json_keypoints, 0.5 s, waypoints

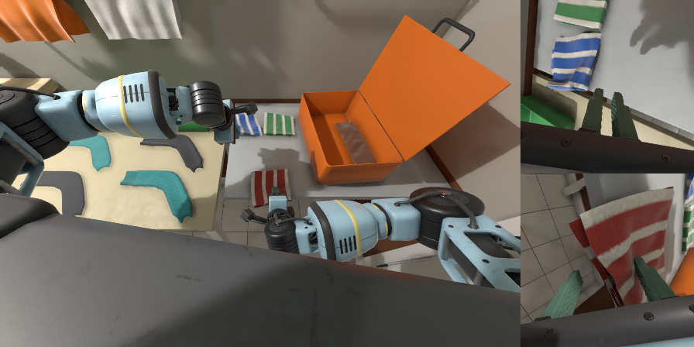R 423 1 765, 73 11 -68, 66 13 74, 70. L 589 161 886, 50 -7 -86, -86 -15 -48, 13. Base. Head 9 57. Camera 182 11 1300, 53 9 -84, 16 -99 0
{"right": {"points": [335.5, -12.9, 846.5, 393.1, -5.2, 732.3, 452.7, 6.5, 798.6]}, "left": {"points": [529.0, 169.8, 989.9, 574.8, 158.8, 878.3, 603.0, 163.9, 894.2]}, "base": [0.0, 0.0, 0.000], "head": [0.160, 0.999]}

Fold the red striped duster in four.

{"right": {"points": [332.7, -13.6, 847.7, 389.7, -6.2, 733.4, 449.3, 5.4, 798.5]}, "left": {"points": [529.1, 170.0, 989.8, 574.9, 158.8, 878.3, 603.1, 163.8, 894.2]}, "base": [0.5, 0.1, 0.000], "head": [0.160, 0.998]}
